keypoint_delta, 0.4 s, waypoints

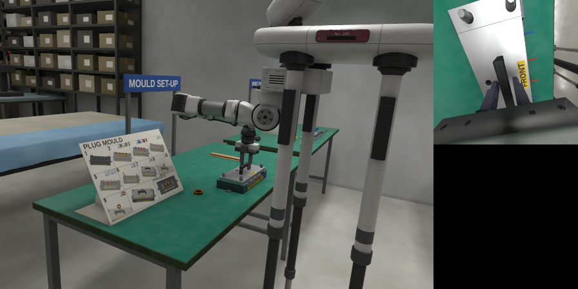R 167 438 1481, -1 100 0, 88 1 -48, 30. Base. Camera 523, 1 22 98, 100 -6 0

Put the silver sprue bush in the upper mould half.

R487453503481500509520500498 B500500500
